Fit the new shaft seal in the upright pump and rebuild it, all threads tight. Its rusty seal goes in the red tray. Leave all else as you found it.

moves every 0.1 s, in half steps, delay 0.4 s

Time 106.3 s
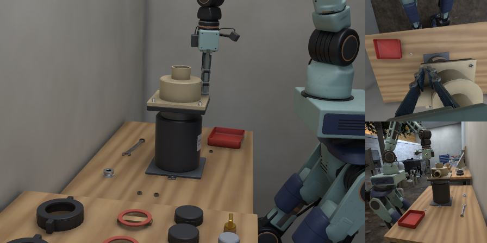C516 R524581620499600499502499400012e581457580

R500500500500394500500
R500500500500394500500
R500500500500394500500
R500500500501392502500
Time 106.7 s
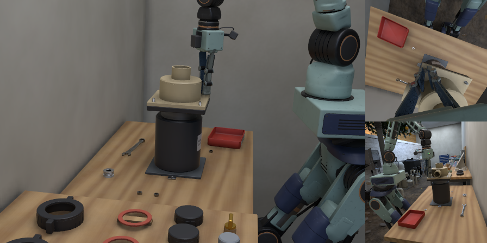C516 R524581620499600499553500415012e582456583

R500500500501392502500
R500500500500394500500
R500500500500392500500
R500500500500394500500
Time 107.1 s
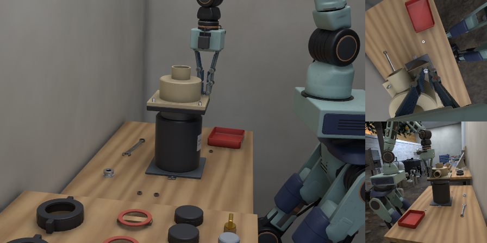C516 R524581620500600500598500479012e584455588

R500500500500394500500
R500500500500394500500
R500500500500392500500
R500500500500392500500
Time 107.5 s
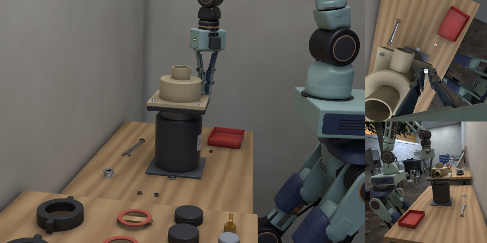C516 R524581620499600500583501556012e585454592

R500500500500394500500
R500500500500394500500
R500500500500394500500
R500500500501392502500
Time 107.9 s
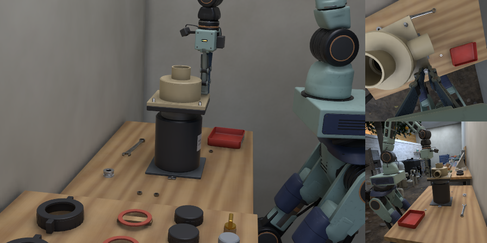C516 R524581620499600499517501599012e586454594

R500500500501392502500
R500500500500394500500
R500500500500392500500
R500500500500392500500
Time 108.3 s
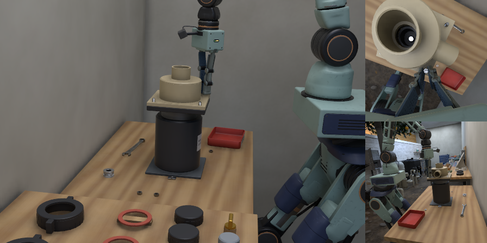C516 R524581620500600499440500580012e587454597

R500500500500392500500
R500500500501392502500
R500500500501416502510
R500500500500460500508
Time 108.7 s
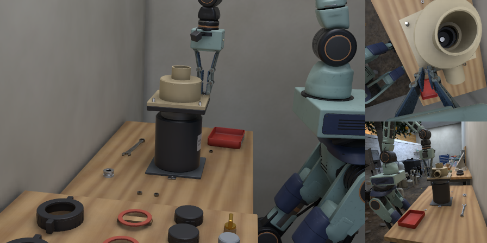C516 R524580620500600499401500513012e587454598

hold
R500500500500500500500
R500500500500524500500
R500500500500566500500
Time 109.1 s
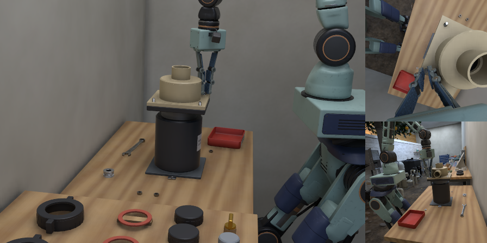C516 R524580620499600500414499449016e588454600

R500500500500596500500e498500485
R500500500500606500500
R499500498500608500500
R501500502500608500500
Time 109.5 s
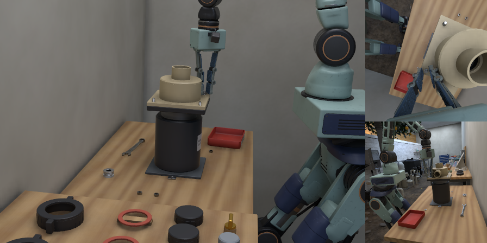C516 R524580620500600500408499460020e588454600

R500500500500606500500
R499500498500608500500
R500500500500608500500
R501500502499606498500
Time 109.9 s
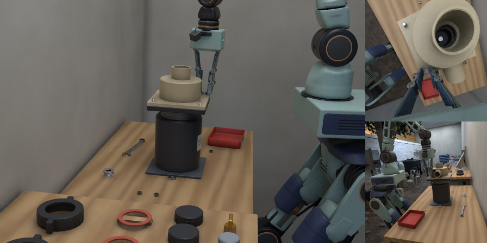C516 R524580620499600500407499537020e587454597

R500500500499606498500
R500500500500608500500
R500500500500608500500
R500500500500608500500
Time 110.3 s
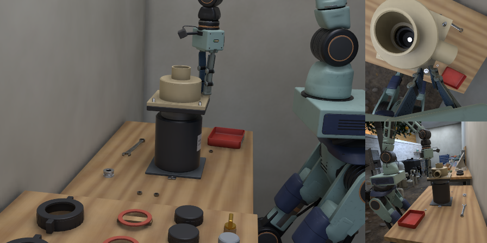C516 R524580620499600500462500593020e587454596

R500500500500606500500
R500500500500606500500
R500500500500608500500
R500500500500608500500
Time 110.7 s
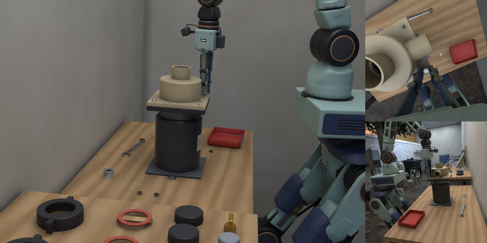C516 R524580620500600500541500591020e586454594

R500500500500608500500e495502480
R500500500500606500500
R500500500500606500500
R500500500500606500500
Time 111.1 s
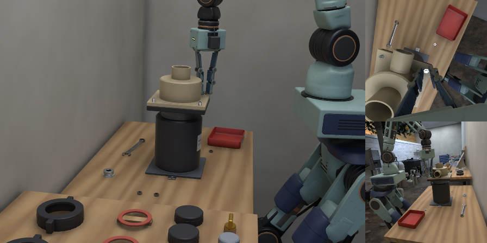C516 R523580620500600500594500534020e585455592

R500500500500608500500
R500500500500608500500
R500500500500608500500
R500500500500606500500
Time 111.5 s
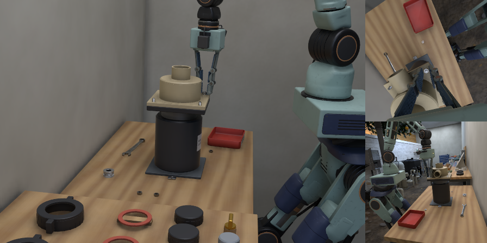C516 R524580620500600500590500456020e584455588

R500500500500584500500
R500500500500542500500
hold
hold
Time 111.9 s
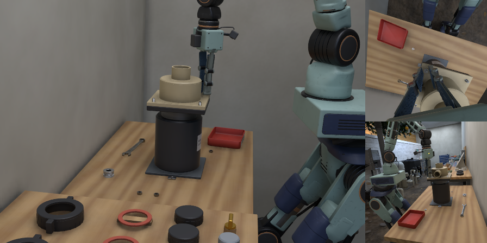C516 R524580620500600500531500405020e583456584

R500500500500498500480
hold
hold
hold
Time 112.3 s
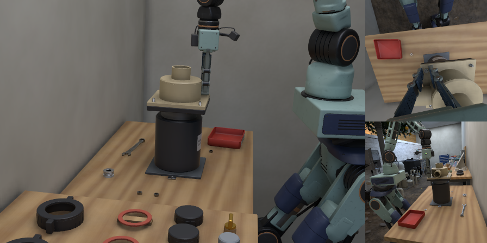C516 R524580620499600500502500400020e582457581

R500500500500492500500
R500500500500456500500
R500500500500416500500
R500500500500396500500
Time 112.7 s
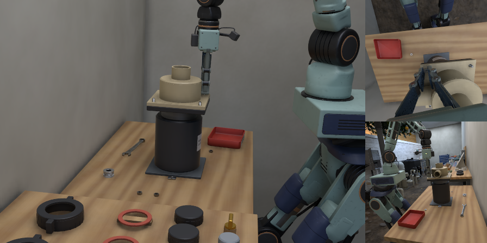C516 R524580620499600500503500400012e582457581

R500500500500394500500
R500500500500392500500
R500500500500392500500
R500500500500392500500
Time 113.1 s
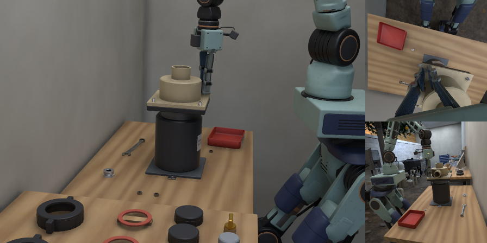C516 R524580620500600500543500410012e583456584

R500500500500392500500
R500500500500394500500
R500500500500392500500
R500500500500392500500
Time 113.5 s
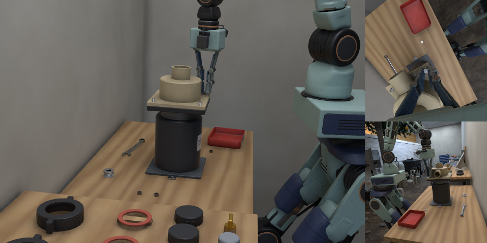C516 R524580620500600500595500469012e584455589

R500500500500392500500
R500500500500392500500
R500500500500394500500
R500500500500394500500
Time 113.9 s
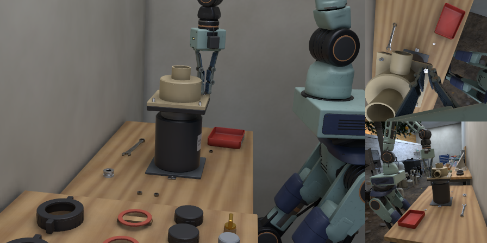C516 R524580620499600500588500547012e586454592

R500500500500392500500
R500500500500392500500
R500500500500394500500
R500500500500392500500
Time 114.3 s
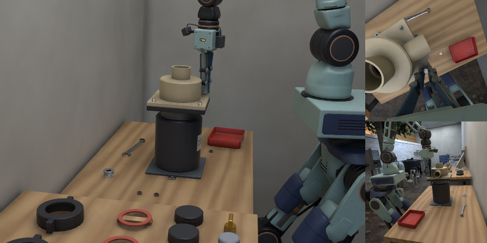C516 R524580620499600500527500596012e587454594

R500500500500392500500
R500500500500394500500
R500500500500394500500
R500500500500392500500
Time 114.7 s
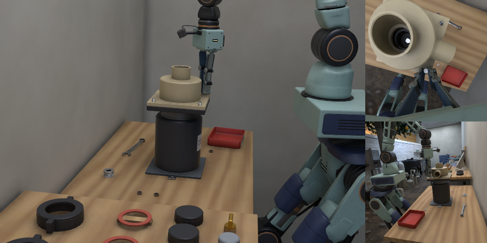C516 R524580620500600500449500586012e587454597

R500500500501394502500e502500499
R500500500501394502500
R500500500500400500510
R500500500500436500508
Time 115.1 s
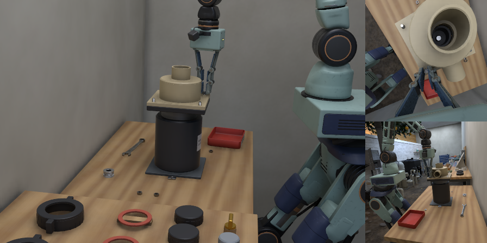C516 R524580620500600500403500523012e588454598

hold
hold
R500500500500508500500
R500500500500544500500
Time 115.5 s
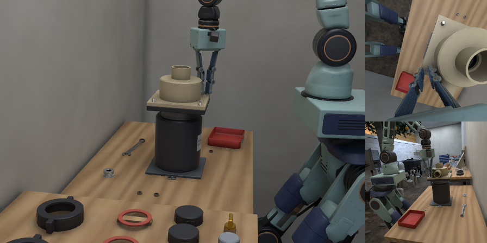C516 R524580620500600500413500451020e588454599

R500500500500586500500
R500500500500604500500
R500500500500608500500
R500500500500608500500
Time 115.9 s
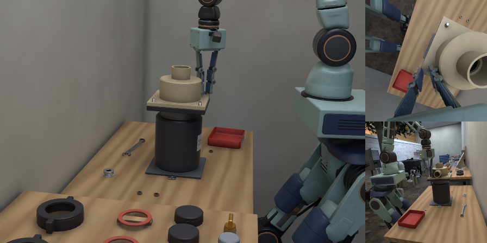C516 R524580620499600500412499453020e588454599

R500500500498608501500
R500500500498606501500
R500500500500608500500
R500500500499608498500
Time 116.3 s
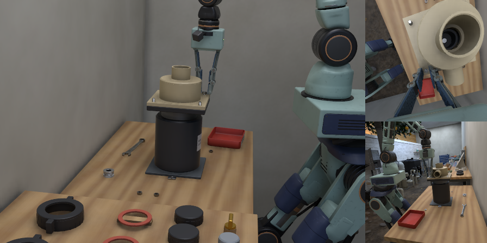C516 R524580620499600500404499528020e588454598

R500500500499606498500
R500500500500606500500
R500500500500608500500
R500500500500608500500
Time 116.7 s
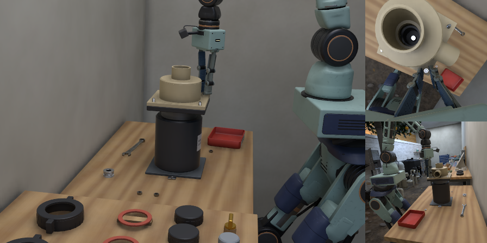C516 R524580620499600500454500589020e588454596

R500502500500608500500
R500502500500608500500e494502483
R500500500500606500500
R500498500500606500500
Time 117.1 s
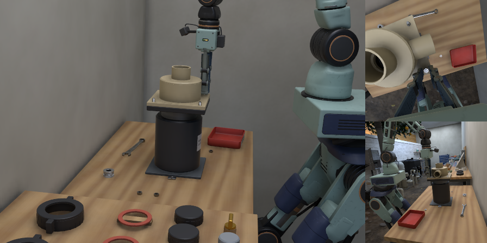C516 R524580620499600500531500595020e587454595

R500500500500608500500
R500500500498610501500
R500500500500608500500
R500500500500608500500
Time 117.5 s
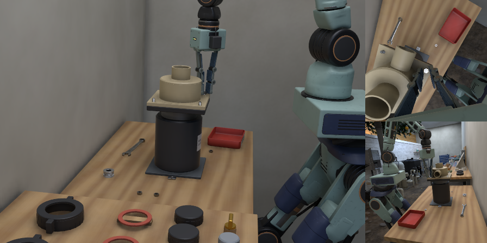C516 R524580620499600500590500544020e586454592

R500500500500606500500
R500500500500606500500
R500500500500606500500
R500500500500606500500e489508469
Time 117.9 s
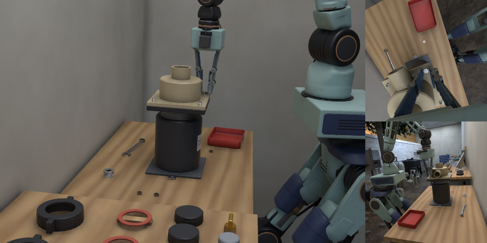C516 R524580620499600500593500464020e585455589

R500500500500598500500
R500500500500562500500
R500500500500522500500
R500500500
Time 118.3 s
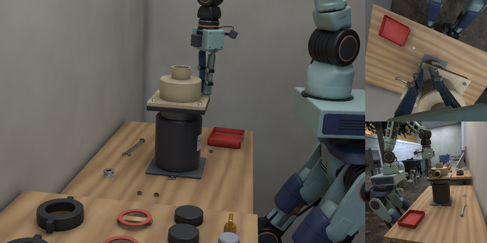C516 R524580620499600500539500408020e584456585

R500500500500500500500
R500500500500500500480
hold
hold
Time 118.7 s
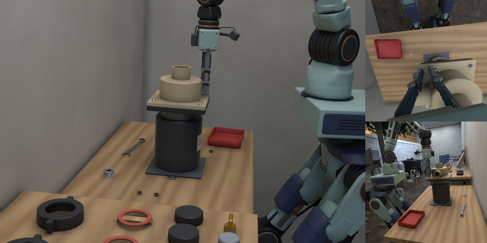C516 R524580620499600500502500400020e582457581

R500500500
hold
hold
R500500500500492500500
R500500500500456500500
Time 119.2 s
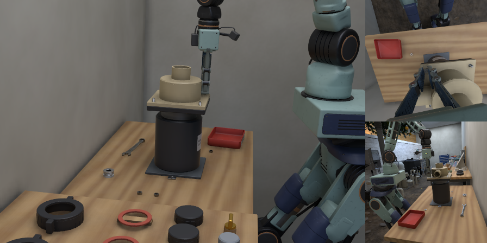C516 R524580620499600500502500400013e582457581

R500500500500420500500
R500500500500402500500
R500500500500398500500
R500500500500396500500
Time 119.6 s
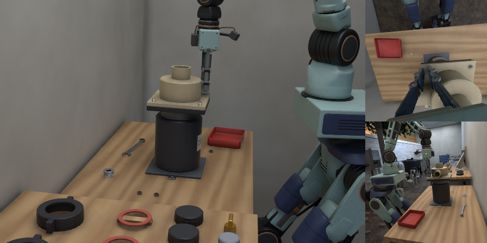C516 R524580620499600500509500400013e582457581

R500500500500398500500
R500500500500400500500
R500500500500400500500
R500500500500398500500
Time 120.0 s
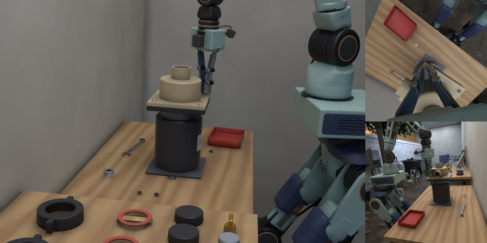C516 R524580620499600500573500432012e584455586

R500500500500396500500
R500500500500396500500
R500500500500398500500
R500500500500398500500
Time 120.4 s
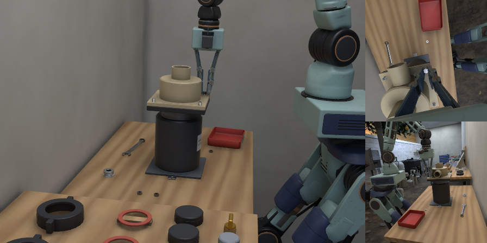C516 R524580620499600500600501501012e585455590

R500500500500398500500
R500500500500398500500
R500500500500398500500
R500500500500398500500
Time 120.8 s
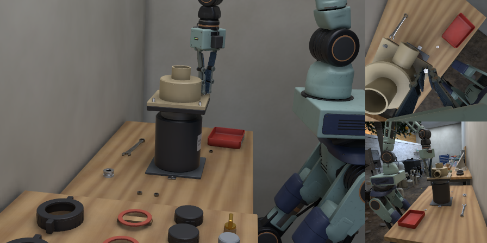C516 R524580620499600500570501571012e586454593

R500500500500398500500
R500500500501398502500
R500500500501396502500
R500500500500398500500
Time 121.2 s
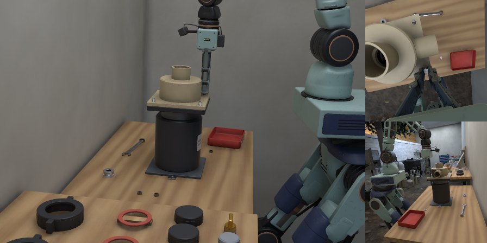C516 R524580620499600499501501600012e587454595

R500500500502398499500
R500500500501400502500
R500500500500404500500
R500500500500440500500
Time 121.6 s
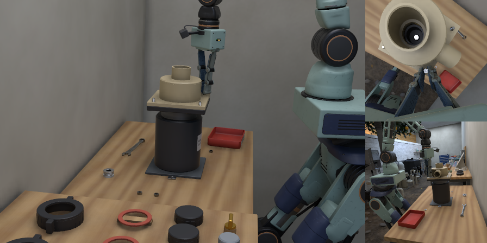C516 R524580620499600499431500572012e588454597

hold
hold
R500500500500500500500
hold
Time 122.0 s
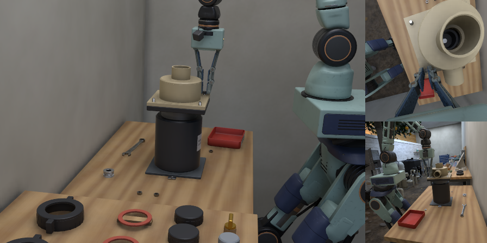C516 R524580620500600500401500510012e588454598

R500498500
R500488500
R500474500500504500500
R500456500500510500500
R497442499500516500500
R489422497500524500500
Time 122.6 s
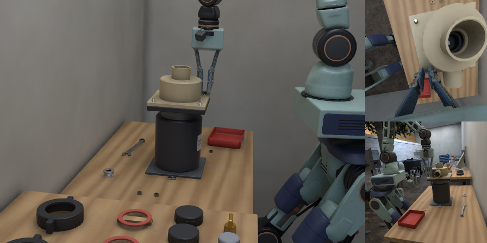C516 R524580620499600500400499506012e588454599

R477406493499530498500
R462408488499530498500
R446424484499530498500
R428448478500532500500
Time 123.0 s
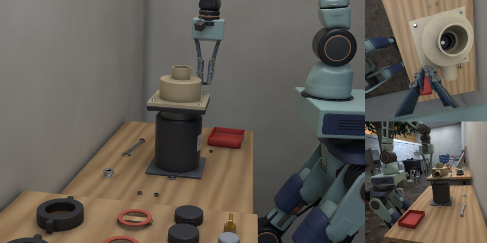C516 R523571620499600500401499513012e594452598

R415474472500532500500
R408502467500532500500e419522486
R401518464500532500500
R407528458501530502500
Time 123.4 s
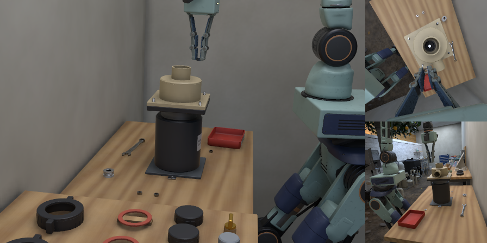C516 R516552618499600500406500535012e596452597

R411532449499532503500
R420534436499532503500
R428534427499532503500
R441534417501532502500
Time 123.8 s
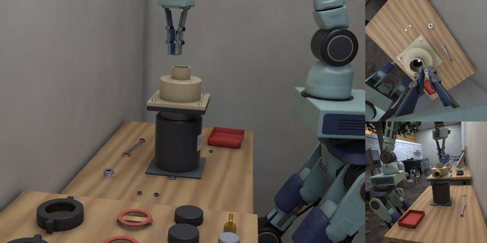C516 R496550611501600500417501556012e579457595

R455532410501530502500
R467534403499530503500
R478536401499532503500
R484546407498532501500
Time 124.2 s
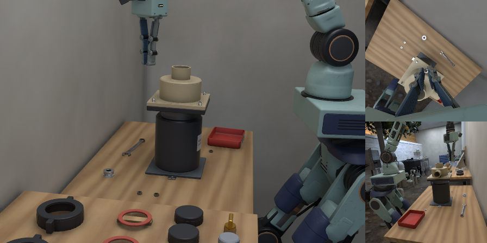C516 R478557598500600500433500575012e563465590

R487560417498532501500
R490578433498532501500
R492588444498532501500
R495598456498532501500e475542459
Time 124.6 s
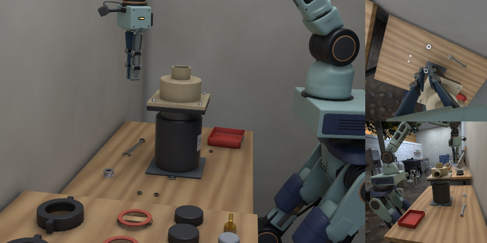C516 R471564578500600500453500588012e556472580

R496602463500532500500
R497604472501532502500
R497602479499530503500
R499604487498530501500
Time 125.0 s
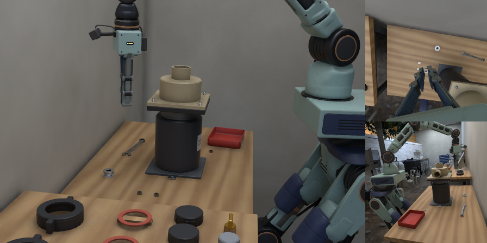C516 R468580563500600500475500597012e550479572

R498606489498532501500
R498604492499530503500
R499598494501528502500
R501586497500526500500
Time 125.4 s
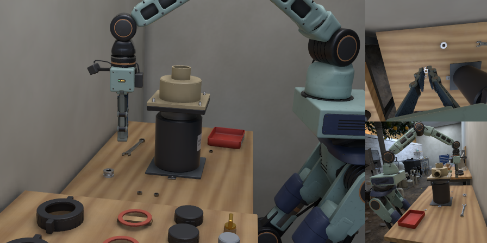C516 R467603556500600500499500600012e544490564

R499566498498520501500
R500546500498512501500
R500530500
R500512500
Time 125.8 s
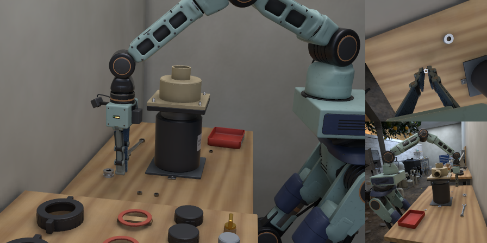C516 R467626554500600500522500597012e538504560

R500504500500500500500
hold
hold
R500500500500500500510
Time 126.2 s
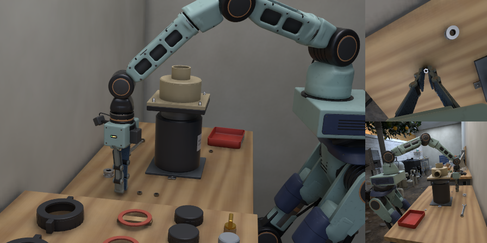C516 R467637554500600500532501595012e535511559

R500500500500500500508
hold
hold
R500498500
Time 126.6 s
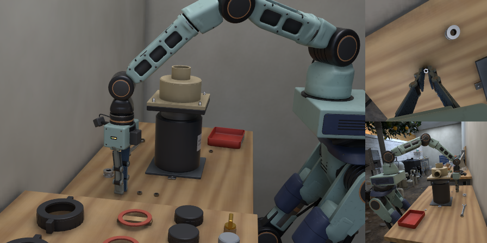C516 R467637554500600500532501595012e535511559

R500488500
R502474499500500500540
R500456500500500500540
R501438502500498500540
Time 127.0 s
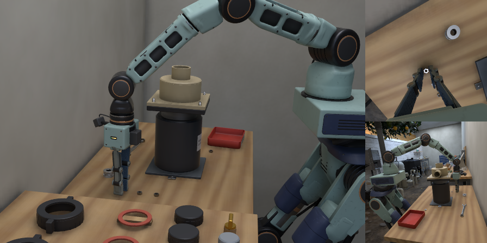C516 R467637554500600500532501595020e535511559

R502418503500496500540
R502402503500496500529
R503396505500496500500
R507394508502496499500e535444504
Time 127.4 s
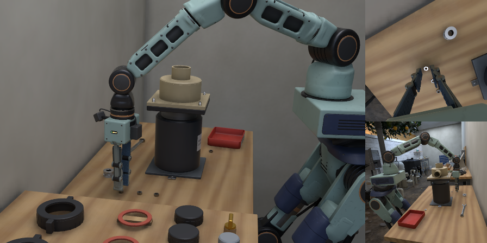C516 R467632554499600499532501595034e536507559

R509394511502496499500e535448507
R510394513499496498500e534448514
R511398519499496498500
R513398522502496499500
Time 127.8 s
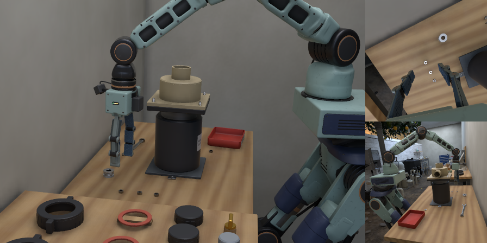C516 R467612554499600499529501596076e542494561

R518400526502496499500
R524402532499496498500
R531406544499496498500
R535414551502496499500
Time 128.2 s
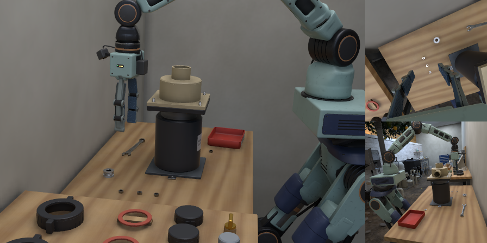C516 R470588558499600499526501597076e551482564

R543430560502494499500
R549444571
R556458581501496497500
R558472584501496497500
